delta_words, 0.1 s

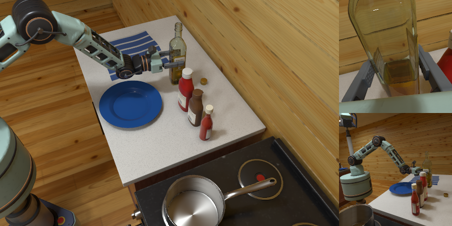R 44 759 901, 97 0 25, 25 0 -97, 61. Camera 943, 0 78 63, 100 0 0

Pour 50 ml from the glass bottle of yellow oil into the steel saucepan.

R up 2 tipaway 0 close 10
